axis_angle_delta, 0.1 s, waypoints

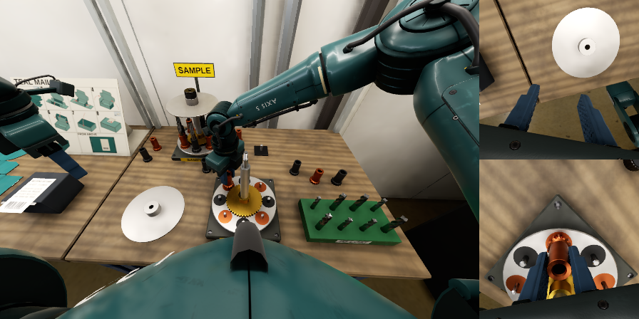R 416 53 87, -1 0 -100, 83 -55 -1, 26. L 319 370 232, 0 0 -100, -50 -87 0, 50. Base. Camera 110 3 488, 69 3 -72, 4 -100 0

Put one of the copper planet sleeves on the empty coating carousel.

right position: 0.0 0.0 -0.6; rotation: 0.33 -0.75 0.58 0.6; gripper: 0.0
left position: -0.1 -0.1 0.1; rotation: 0.15 -0.09 -0.98 0.7
base: 0.0 0.0 0.0
